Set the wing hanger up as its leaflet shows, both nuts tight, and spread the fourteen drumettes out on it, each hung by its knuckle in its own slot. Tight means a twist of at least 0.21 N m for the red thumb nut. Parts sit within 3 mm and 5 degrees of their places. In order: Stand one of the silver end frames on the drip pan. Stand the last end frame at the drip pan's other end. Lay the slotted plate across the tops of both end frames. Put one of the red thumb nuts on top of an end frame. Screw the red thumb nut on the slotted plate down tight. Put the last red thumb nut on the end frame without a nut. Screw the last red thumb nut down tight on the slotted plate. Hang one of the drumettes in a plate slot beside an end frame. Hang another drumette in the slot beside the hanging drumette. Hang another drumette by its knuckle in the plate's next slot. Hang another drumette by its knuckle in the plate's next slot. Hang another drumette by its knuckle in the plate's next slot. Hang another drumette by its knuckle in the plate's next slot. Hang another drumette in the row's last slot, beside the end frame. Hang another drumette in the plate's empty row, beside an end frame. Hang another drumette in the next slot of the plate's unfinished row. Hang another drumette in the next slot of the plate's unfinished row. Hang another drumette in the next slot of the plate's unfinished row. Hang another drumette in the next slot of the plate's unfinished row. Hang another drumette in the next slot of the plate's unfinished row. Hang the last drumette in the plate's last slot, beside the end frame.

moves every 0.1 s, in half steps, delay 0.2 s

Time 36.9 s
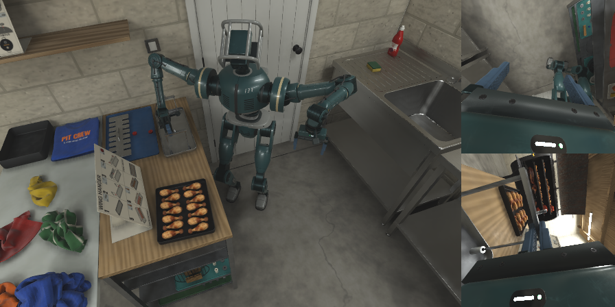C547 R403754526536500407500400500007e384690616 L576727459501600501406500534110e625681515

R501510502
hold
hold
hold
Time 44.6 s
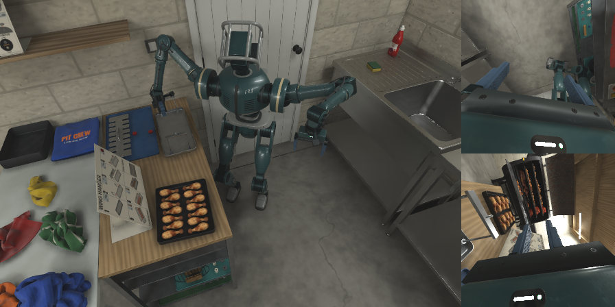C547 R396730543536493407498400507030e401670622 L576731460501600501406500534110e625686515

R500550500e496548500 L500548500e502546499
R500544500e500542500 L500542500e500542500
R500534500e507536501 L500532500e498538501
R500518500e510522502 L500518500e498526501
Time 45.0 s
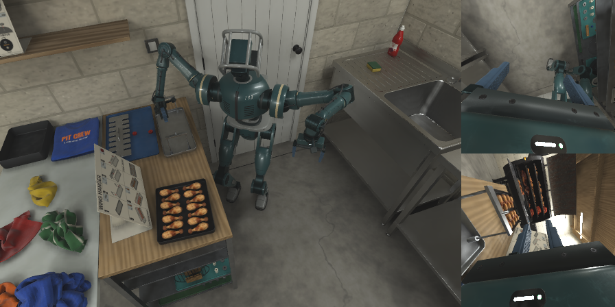C547 R396741543536493407498400507030e400680622 L576742459501600501406500534110e625696515

Le498508501
hold
hold
hold
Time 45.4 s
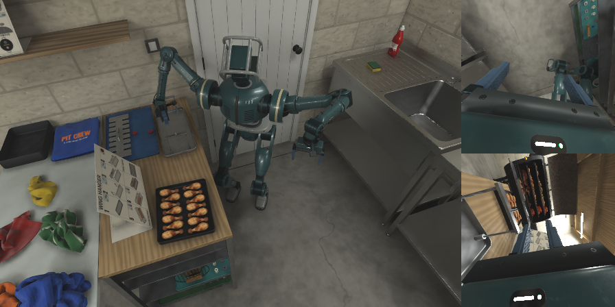C547 R396744543536493407498400507030e402683622 L576745459501600501406500534110e625699515

R494504501505494502494
R487508505511490503500
R479510506517484507500
R473512509519480511500
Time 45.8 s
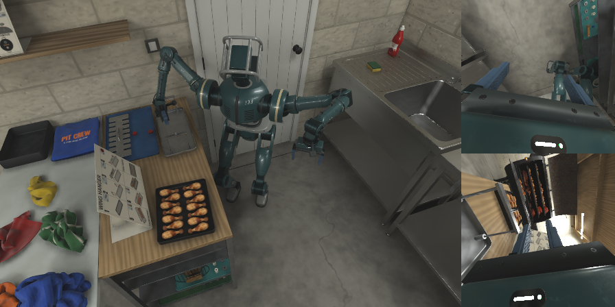C547 R395745543538496408499400504024e401682621 L576745459501600501406500534110e625699515

R468518512523474513500
R463522515526470516500
R455522517531468520500
R449524519530466523500
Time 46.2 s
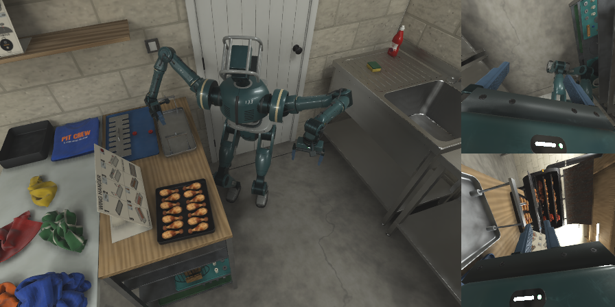C547 R389748546553513416508401489024e398681615 L576745459501600501406500534110e625699515

R446524521529466526500
R441526521525466527500
R438526523524466528500
R436526524522466529500
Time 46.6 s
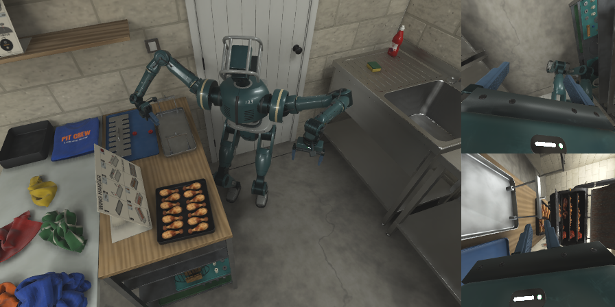C547 R378753550567540437530408473024e393683607 L576745459501600501406500534110e625699515

R433526523521466532500
R429526523519466533500
R427526524516466535500
R422526524514466536500
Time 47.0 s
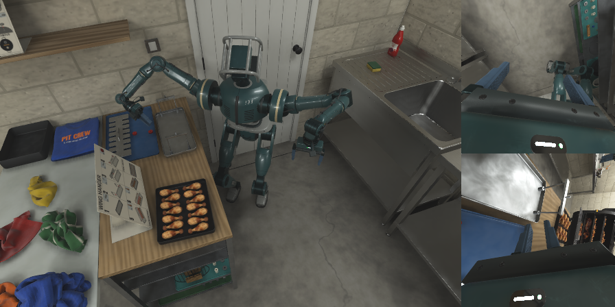C547 R364758555568563464556423470024e387688598 L576745459501600501406500534110e625699515

R420528523513466538500
R415528523508466538500
R413526522507466539500
R411528523505466540500
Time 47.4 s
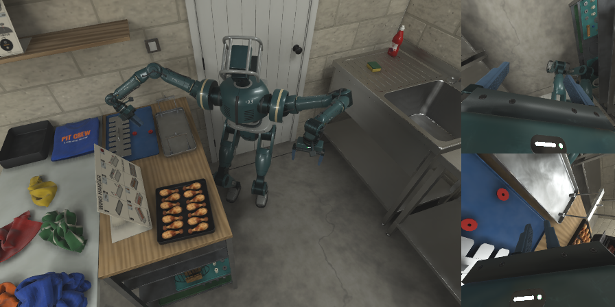C547 R347764561555583487580444481024e382693590 L576745459501600501406500534110e625699515

R407528521502466539500
R405526522500466538500
R409524520497468538500
R416522516495472534500
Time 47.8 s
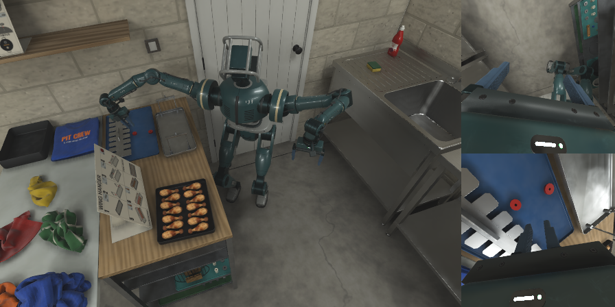C547 R327770566531595501595469502024e379699585 L576745459501600501406500534110e625699515

R428518512495476530500
R440516510495480525500
R454512506496484518500
R466508504497490513500
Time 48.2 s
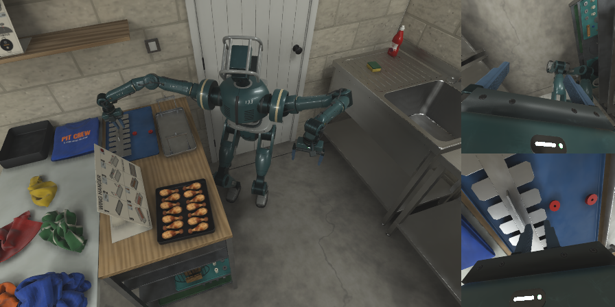C547 R310774570508600502597491522024e377704585 L576745459501600501406500534110e625699515

R482504500497494508500
R494502501
hold
R500502500
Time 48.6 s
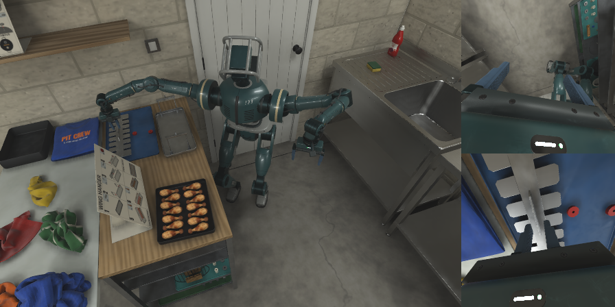C547 R304775570500600500596500529024e377707585 L576745459501600501406500534110e625699515

hold
hold
hold
R498514501
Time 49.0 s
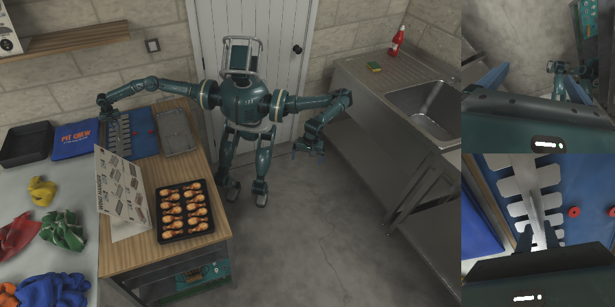C547 R304775571500600500596500529024e377707585 L576745459501600501406500534110e625699515

R496530502
R496542502
R496544500
R497540499
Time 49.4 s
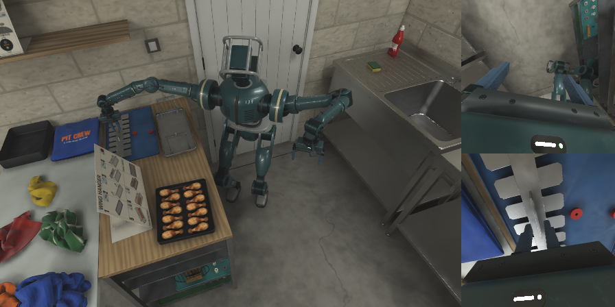C547 R304781571500600500596500529024e376710585 L576745459501600501406500534110e625699515

R497534499
R500526500
R500518500
hold
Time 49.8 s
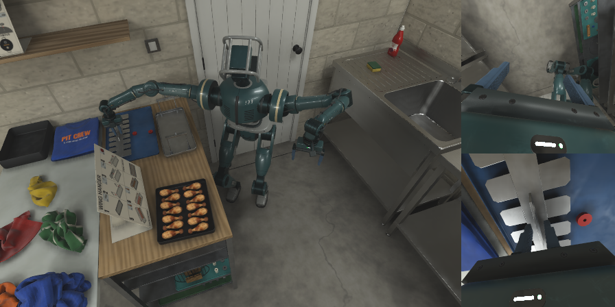C547 R303788571500600500596500529024e375714583 L576745459501600501406500534110e625699515

R500502500
hold
hold
hold
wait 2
